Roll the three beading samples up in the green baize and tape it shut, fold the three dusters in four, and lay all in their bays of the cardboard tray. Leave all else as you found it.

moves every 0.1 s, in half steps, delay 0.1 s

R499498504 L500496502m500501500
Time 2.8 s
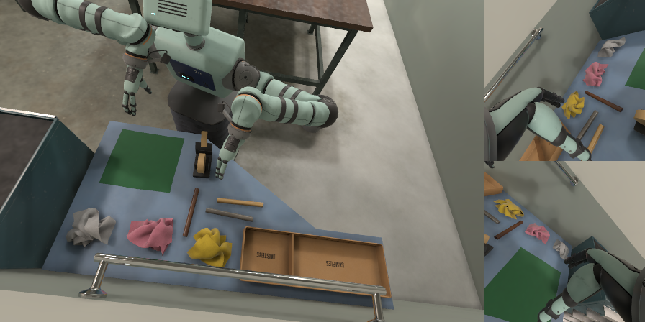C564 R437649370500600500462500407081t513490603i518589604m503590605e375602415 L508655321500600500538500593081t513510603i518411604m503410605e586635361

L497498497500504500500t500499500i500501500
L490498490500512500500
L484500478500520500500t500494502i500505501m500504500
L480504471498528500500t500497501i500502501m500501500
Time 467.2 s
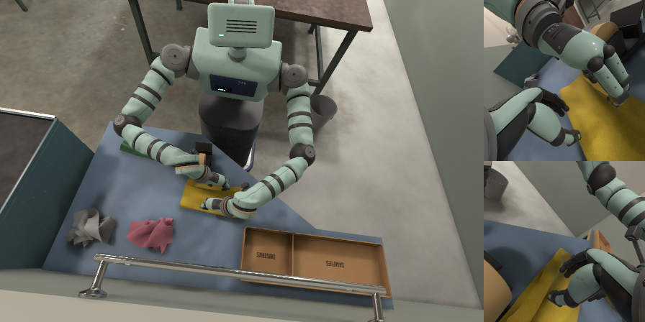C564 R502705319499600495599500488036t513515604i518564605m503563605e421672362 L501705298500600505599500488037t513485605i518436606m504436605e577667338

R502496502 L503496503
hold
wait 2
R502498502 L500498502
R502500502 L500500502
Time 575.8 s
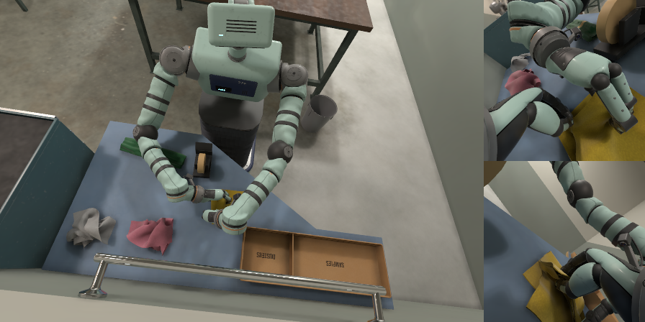C564 R511713306547588490588453502000t513536602i518548605m504548604e430693368 L501714292517597516599484494000t514463602i517456603m503453604e557668340

R497496503t501504499e499494496 L493496503495498513500t500499500i500501500m500501500
Rt501503499i500497499 Lt499506501i501496501m500497500
R500496502t500501499i500499499m500501500 Lt499509502i501493502m500495501
R498494502t500496501i500502500m500503501 Lt499509502
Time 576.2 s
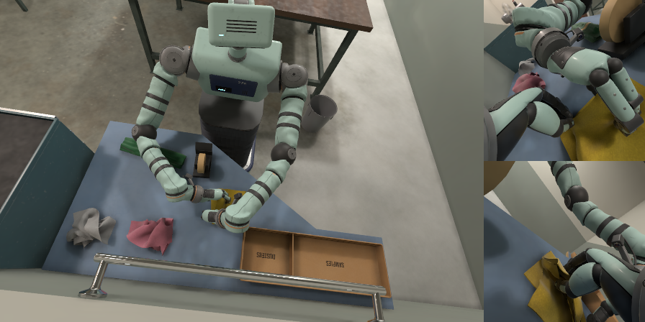C564 R510713307547588490588453502000t513535603i518547605m504548604e428693368 L499714291510599514599491495001t513466603i518454604m503452604e561671340

R493494503502500502500t500490501i500507500m500507501 L499496504t500509502i500493501m500494501
R489494504501498504500t500491502i500505501m500504501 L497494503t500504500i500497500m500497500
R481494504503498507500t500490501i500507501m500506501 L495494503t500505500i500495500m500495500
R475496503503500507500t500496500i500503500m500503500 L493492505t500501500i500499500m500499500
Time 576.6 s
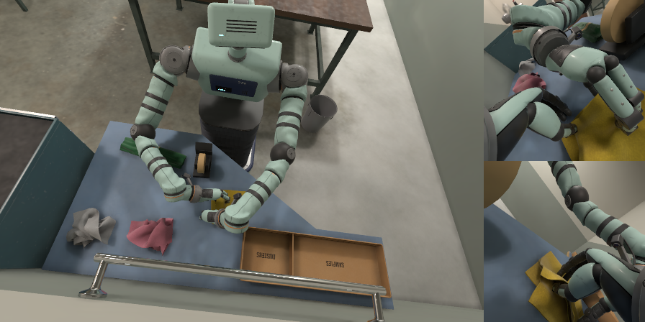C564 R508713307545589491589455502014t513527604i518553605m504553605e428692368 L499714291509599514599491495016t513475604i518447605m503446605e561671340

R471496502502498509500t500496500i500504500m500504500 L493488505t500504500i500497500m500497500
R469496503502498511500 L495484503i500498500
R467494503503500513500 L499478504499498504500t500502500
R465490502503500515500 L505470505497498505500
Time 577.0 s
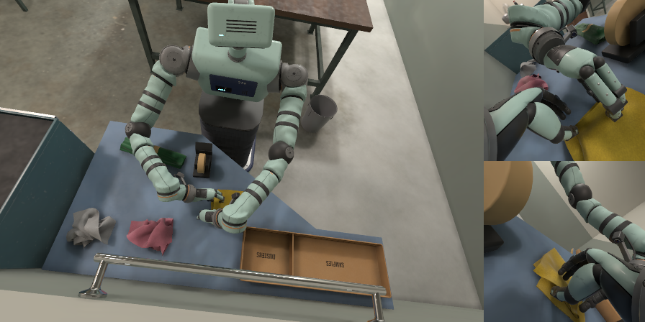C564 R501713307539592493592461502022t513522604i518557605m504557605e424689368 L497712291509599514600491495023t513478604i518443605m503443605e559669340

R462486504502498517500t500499500 L517460506496496507500
R464482504504498517500 L525452506498496510500
R472482504503498513500 L525456506498498510500
R481484502502498509500 L520466504499498506500
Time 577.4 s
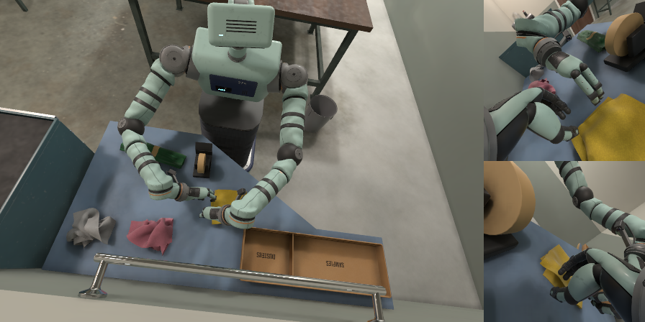C564 R492710307528596496596472502024t513521604i518557605m504558605e419683367 L500703291503599511600497498023t513479604i518443605m503443605e567670339

R489492502 L512482503
L505492503500500502500
hold
hold
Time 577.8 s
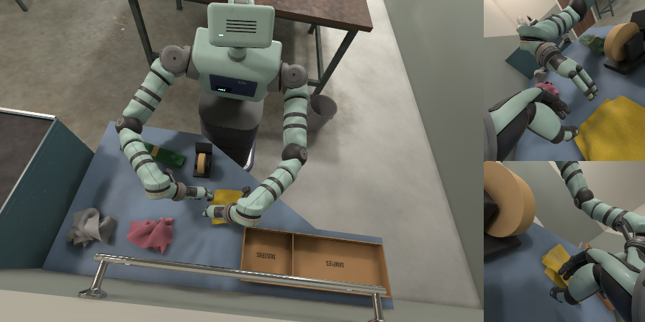C564 R490709307525597497597475502024t513521604i518557605m504558605e418680367 L502701291501599511600500499023t513479604i518443605m503443605e571669339

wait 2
L500498502
L500498500
hold
L502496502
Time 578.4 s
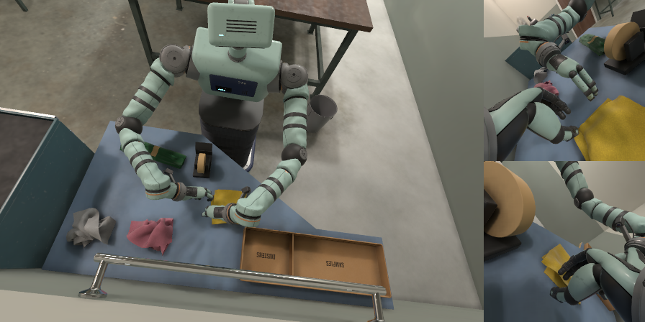C564 R490709308525597497597475503024t513521604i518557605m504558605e418680367 L502701291500599511600500499023t513479604i518443605m503443605e571669339

hold
hold
B500496500
B500484499
B500469499
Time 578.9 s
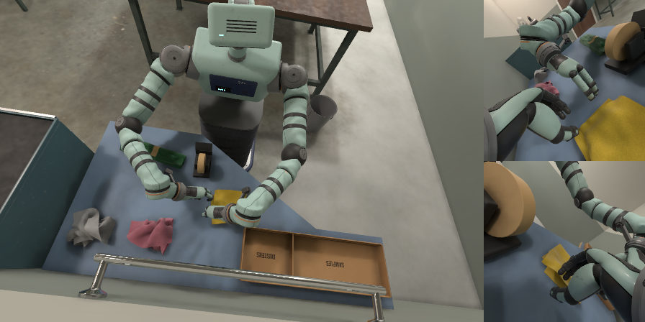C564 R489709308525597497597475502024t513521604i518557605m504558605e418680367 L501701291500599511600500499023t513479604i518443605m503443605e570669339

B500456499
B500451498
B499453498
B499461499
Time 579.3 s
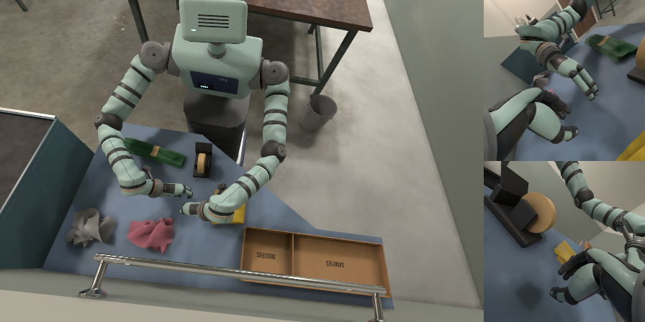C564 R468709310526597497597474502024t513521604i518557605m504558605e400680370 L479701294501599511600499498023t513479604i518443605m503443605e552669341

B500475499
hold
hold
hold
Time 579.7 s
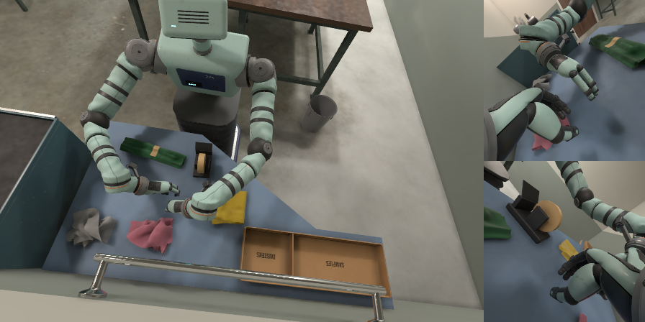C564 R459709311525597497597475502024t513521604i518557605m504558605e388680371 L471701295501599511600499498023t513479604i518443605m503443605e541669342

hold
hold
hold
hold
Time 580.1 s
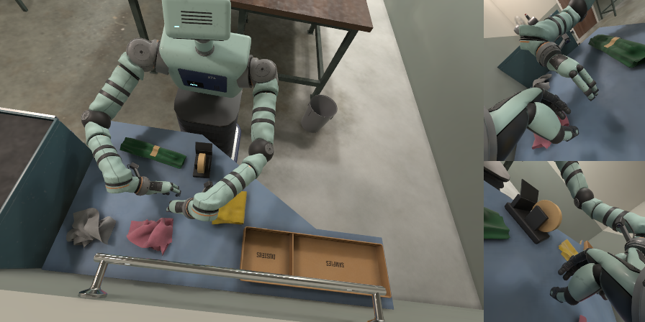C564 R459709311525597497597475502024t513521604i518557605m504558605e388680371 L471701295501599511600500498023t513479604i518443605m503443605e541669342

hold
R495484495502508502500 L511488505498494502500t500501500i500499500
R484468488501514504500t500499500i500501500m500501500 L521480509495486503500m500499500
R478458481503520507500 L530472513493482505500i500499500
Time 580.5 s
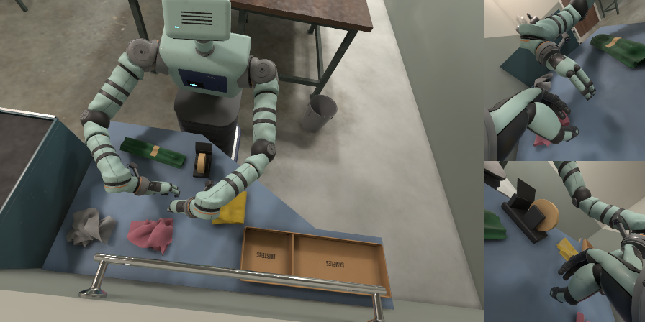C564 R458707310524597497597476498024t513521604i518558605m504558605e388680371 L473699295500600510600500501024t513479604i518443605m503443605e542670342

R471454475505528507500t500498500i500501500m500501500 L535466516492478507500t500501500i500499500m500498500
R469456473505530507500m500501500 L537466517492474507500t500501500
R468464470502530509500i500501500m500501500 L537466517491474504500t500502500i500499500
R466474468502530509500 L539466517493476505500t500501500
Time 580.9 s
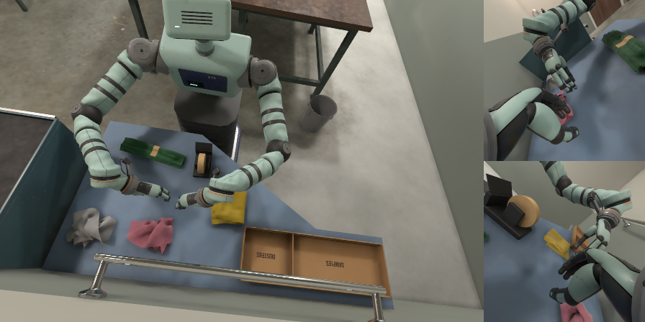C564 R452698304518598495596482477027t512520604i518559605m503559605e384672371 L480693298494600502598505520026t512480604i518441605m503441605e557672344

R464484467505528507500 L539468517492476507500t500501500i500499500
R459494464505528507500 L539468519494474509500
R456500459504530509500 L538468521496472509500m500499500
R452506457504530509500 L540468521494472509500
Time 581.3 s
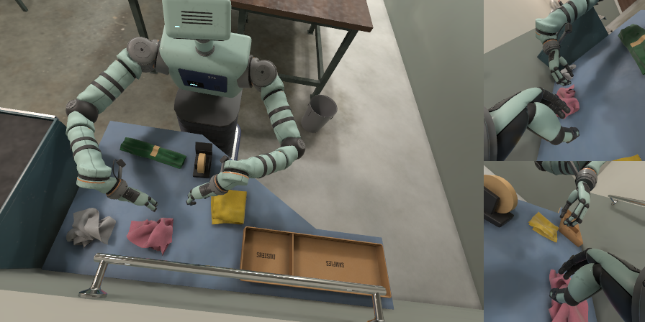C564 R442696296511599496589489456027t512519604i518559605m503559605e383667370 L489686301489599495591512539028t512481604i518440605m503440605e571671348

R452510457504530509500 L540470521494472509500t500501500i500499500
R456514459504530509500 L538470523496474509500
R461514463502528509500 L536470522495474511500
R471516473503528507500 L534470522493472511500
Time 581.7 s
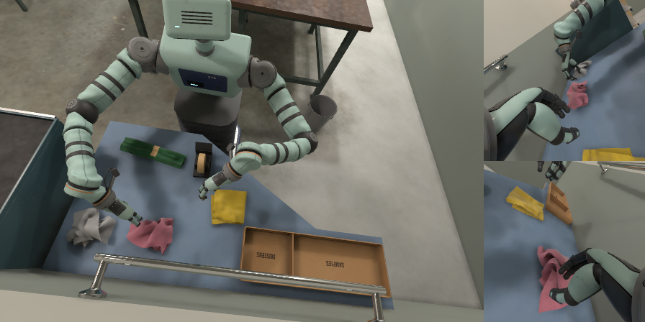C564 R432699286504600499577496436027t512519604i518559605m503559605e385664368 L497680305484598487580521556029t512481604i518440605m503440605e583669353

R484518482503524507500 L530472523494472509500
R494522488501516504500 L526472522492474510500
R499524494500508502500 L522472519488476510500
R503528497500504502500 L520472519488476510500
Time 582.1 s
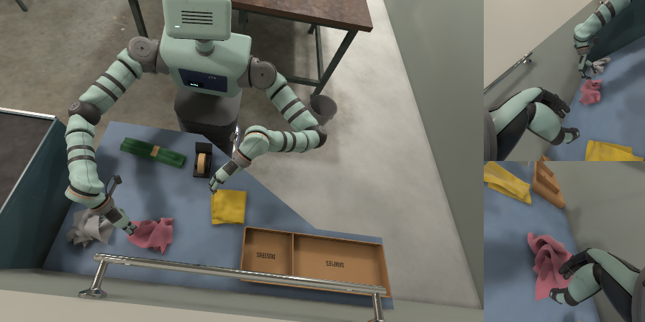C564 R428705281500600500566500425027t512519604i518559605m503559605e387664367 L504674309479595477564531570029t512482604i518440605m503440605e592667359

R504530499 L516474518488476510500
R504526501500502500500 L511478515490480508500
R502518500 L508486510492486507500
R502508502498502500500 L503492507
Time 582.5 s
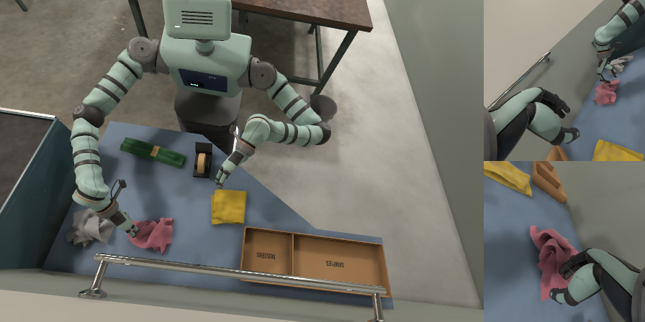C564 R429711281500600501565501424027t512519604i518559605m503559605e389668366 L507669312477591465549542576029t512482604i518440605m503440605e596665362

hold
L500496502
hold
hold
hold
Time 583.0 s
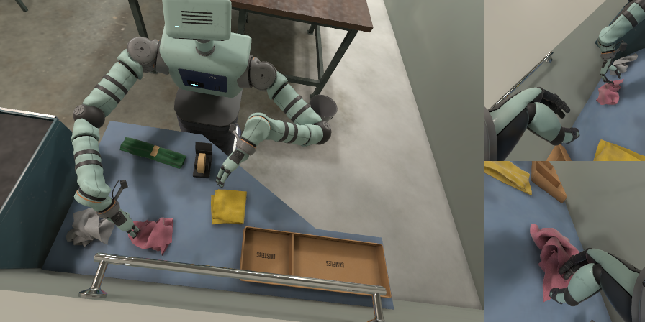C564 R429712281500600500564500423027t512519604i518559605m503559605e389668367 L508668312477590464548543577029t512482604i518440605m503440605e596666363

L498498502
hold
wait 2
R494494509
R489492514
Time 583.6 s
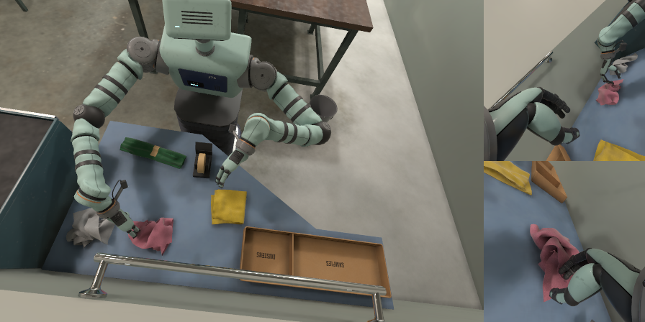C564 R429712281500600500564500423027t512519604i518559605m503559605e389668367 L507669312477590464548543577029t512482604i518440605m503440605e596666363

R486496515
R489502514
R494508509
R497510505
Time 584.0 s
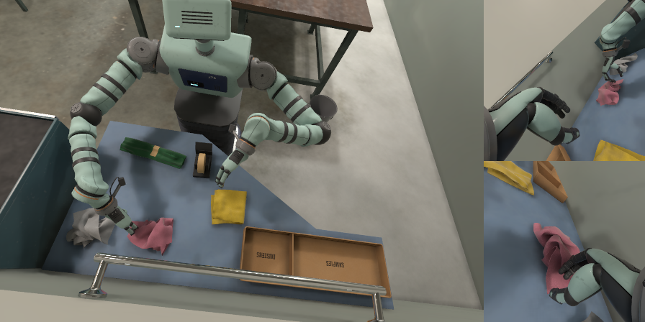C564 R427712283500600500564500423027t512519604i518559605m503559605e386669369 L507669312477590464548543577029t512482604i518440605m503440605e596666363

R502508500
R507506495
R510502492
R510498492
